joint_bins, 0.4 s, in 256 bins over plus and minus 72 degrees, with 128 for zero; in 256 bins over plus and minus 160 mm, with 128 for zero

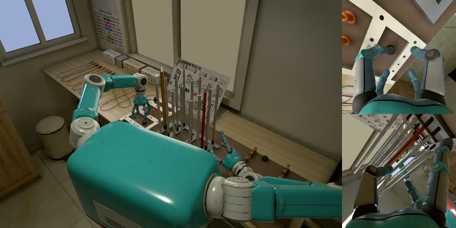R joints 55 74 -92 135 -78 -33 49, 377 -121 188, 53 85 -2, -85 53 0, 40, tips 0 -26 123, 92 0 112, 0 27 123, -96 0 109. L joints 82 59 -94 64 -68 80 -100, 527 391 91, -19 -6 -98, -44 -89 14, 68, tips 0 40 124, 41 0 123, 0 -41 123, -41 0 123. Torso joints 443. Base. Camera -363 -321 946, 69 40 -61, 48 -88 -3

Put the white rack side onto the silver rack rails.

128 128 128 128 127 128 129 80 128 128 128 129 128 127 128 128 128 128 128 129 126 126 127 126 118 114 81 137 128 128 128 128 128 128 128 128 128 128 128 128 129 128 128 128
